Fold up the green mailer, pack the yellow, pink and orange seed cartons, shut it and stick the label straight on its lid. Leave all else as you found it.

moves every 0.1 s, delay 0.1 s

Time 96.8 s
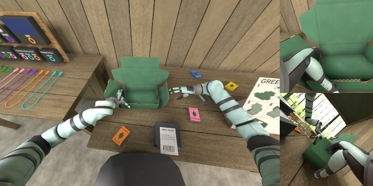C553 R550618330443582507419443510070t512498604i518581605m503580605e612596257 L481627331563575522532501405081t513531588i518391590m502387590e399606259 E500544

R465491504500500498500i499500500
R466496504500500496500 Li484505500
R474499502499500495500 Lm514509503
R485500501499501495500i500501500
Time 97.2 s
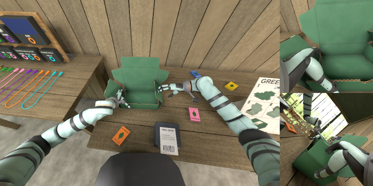C553 R535615332448585506416447511070t512498604i517580605m503580605e607597264 L481627331563575522532501405081t513531589i518391590m503388590e399606259 E500544

R493500501 Li483504500m514510504
R498500500500500499500i500501500
Lt498500500
Rm500501500 Li483504499m514511504
R498499502500499499500
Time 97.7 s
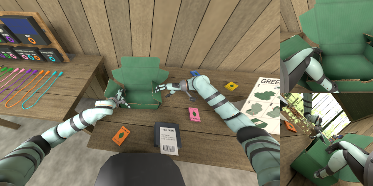C553 R533615332450586506414450511071t512498604i517581605m503580605e606596265 L481627331563575522532501405081t513531589i518391591m503388590e399606259 E500544

R492502511500495495500 Li483503498m514511505
R486505520500492492500 Lm514512505
R485508515499494490500
R488510505499498489500 Li483502498
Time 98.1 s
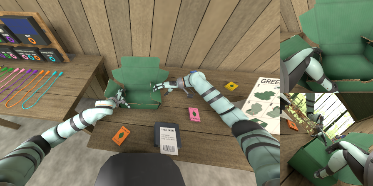C553 R530617337455589503411455505071t512498604i517581605m504581605e602594272 L481627331562575522532501405081t512531589i518391591m503388589e399606259 E500544

R491510500500500488500 Lm514513505
R493510499500500489500
R496506500500501493500 Li482501497m514513506
Lm514514506
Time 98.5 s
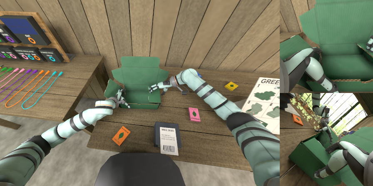C553 R527622338470595501405470504071t512498604i517581605m503581605e599591277 L481627331562575522532501405081t513531589i518391591m503388590e399606259 E500544

hold
Li482501496
Rt500504500i500498500m500497500 Li482500496m514515506
R498501500500500498500t500506500i500496500m500495500
R497502501500500496500i500495500
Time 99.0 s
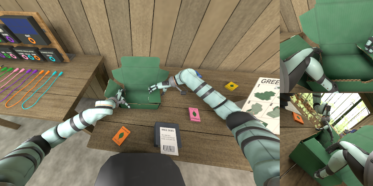C553 R527622338472596502404472504070t512498604i517581605m504581605e599591277 L481627331562575522532501405081t513531589i518391591m503388590e399606259 E500544

R496502501500500494500t500506500i500495500m500495500 Lm515516507
R496502501499500493500t500506500i500495500m500495500 Li481499495
R496503500499500493500t500506500i500495500m500495500 Lt499499500
R497504500500500493500t500501500i500495500m500495500 Lm514517507
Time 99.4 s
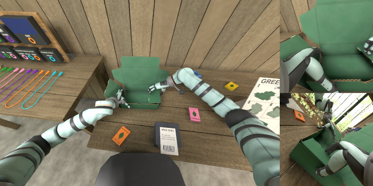C553 R526624339480598501402480504058t512505604i518575605m504576605e597589280 L481627331562575522532501405081t513531589i518391591m503388590e399606259 E500544

R498504500500500493500i500495500m500495500 Li481499494
R499505500500500493500i500495500m500495500 Li481498494
R500505499500500493500t501508500m500499500 Li480498494m514518507
R501506499500500493500m500499500 Lt499499501
